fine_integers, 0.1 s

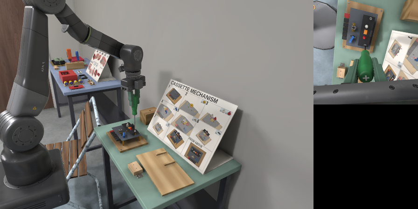R 515 96 221, 2 0 -100, 94 34 2, 27. Camera 165 -759 607, 44 80 -40, 88 -47 2
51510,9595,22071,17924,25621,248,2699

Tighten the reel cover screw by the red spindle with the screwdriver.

51518,9641,22104,10956,29341,286,1580
